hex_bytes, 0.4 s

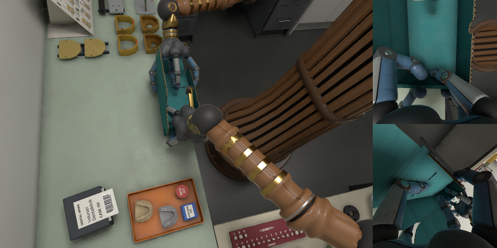R 49 740 494, 17 60 -78, 12 -80 -58, 34, tips 0 -34 178, 74 0 179, 0 20 179, -85 3 179. L 83 752 317, -11 94 32, 59 -20 78, 2, tips 0 -6 175, 34 0 132, 10 -28 120, -26 6 123. Base. Camera 1624, 11 91 40, 99 -12 0

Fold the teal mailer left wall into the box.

800800800800800800C1580080080080080080080080080080080080087085871D8427B180DFFF8008008008008008007987B68787AC7DF8498007FD7FD
